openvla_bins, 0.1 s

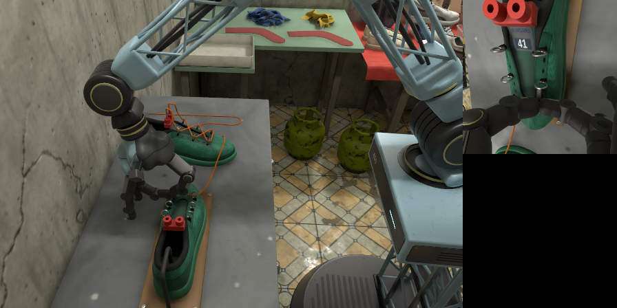R -135 92 826, 30 77 56, -95 21 21, 0, tips 0 -12 159, 30 94 176, 0 8 161, -30 94 176. Camera 701, 1 -76 -65

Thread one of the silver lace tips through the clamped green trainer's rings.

128 129 127 128 128 128 0 128 128 128 128 128 128 128 128 128 128 128 128
